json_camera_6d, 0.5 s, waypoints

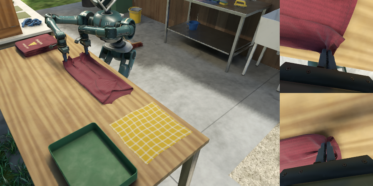R -611 -274 1732, -3 77 63, -63 -50 59, 5. L -461 -350 1826, -2 78 63, -64 -50 59, 4. Base. Camera 926, 0 -78 -62
{"right": {"position": [-0.611, -0.274, 1.732], "rotation": [-0.773, 0.386, -0.504, -0.634, -0.505, 0.586], "gripper": 0.005}, "left": {"position": [-0.461, -0.350, 1.826], "rotation": [-0.771, 0.389, -0.504, -0.636, -0.497, 0.590], "gripper": 0.004}, "base": [0.000, 0.000, 0.000]}

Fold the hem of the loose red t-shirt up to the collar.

{"right": {"position": [-0.594, -0.308, 1.680], "rotation": [-0.772, 0.388, -0.504, -0.636, -0.486, 0.599], "gripper": 0.006}, "left": {"position": [-0.442, -0.383, 1.773], "rotation": [-0.765, 0.402, -0.503, -0.644, -0.476, 0.599], "gripper": 0.000}, "base": [0.000, 0.000, 0.001]}
